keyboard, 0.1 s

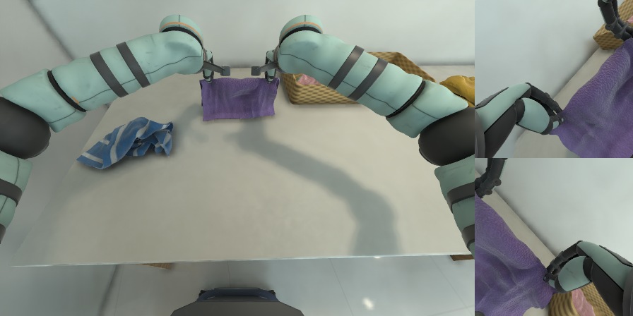R 94 280 492, -2 96 28, -6 -28 96, 1, tips 14 35 102, 17 48 104, 4 48 104. L -83 278 487, 1 96 28, -4 28 -96, 0, tips 14 -36 102, 18 -48 105, 4 -48 104. Base. Head 0 34. Camera 399, 0 81 58, 100 0 0

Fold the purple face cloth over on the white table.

R> r5 s1 i2 x1 index -1 -1 0 L> r5 s1 i2
